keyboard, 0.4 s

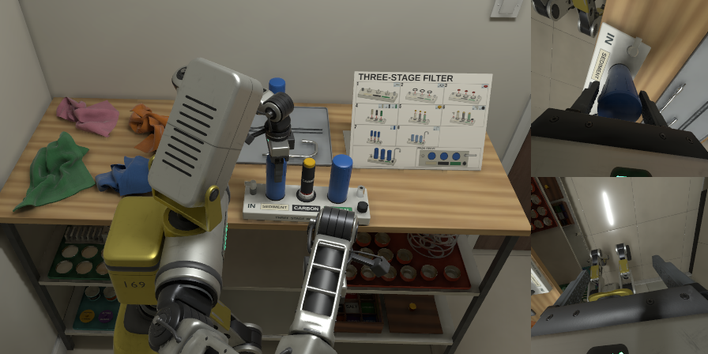R 121 825 530, 0 100 0, -1 0 -100, 110. L 41 952 1031, 0 100 0, -14 0 99, 68. Base. Camera 1938, 1 69 72, 100 -1 0

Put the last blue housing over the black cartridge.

L> r56
